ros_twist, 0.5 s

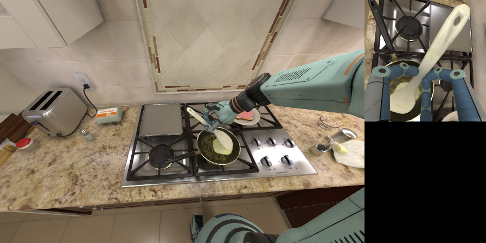R 402 135 206, 11 54 -83, 96 -27 -4, 10, tips 0 -23 133, 5 6 132, -5 6 133. Base. Head 5 50. Camera 47 216 635, 64 6 -77, 9 -100 0

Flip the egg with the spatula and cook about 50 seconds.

twist: {linear: {x: 0.024, y: 0.084, z: 0.069}, angular: {x: -0.01, y: 0.01, z: 0.00}}
gripper: {position: 0.009}
thumb: {thumb_x: 0.000, thumb_y: 0.000, thumb_z: 0.000}
index: {index_x: 0.000, index_y: 0.000, index_z: 0.000}
middle: {middle_x: 0.000, middle_y: 0.000, middle_z: 0.000}
cmd_vel: {linear: {x: 0.000, y: 0.000}, angular: {z: 0.000}}
head: {pan: 0.00, tilt: 0.00}
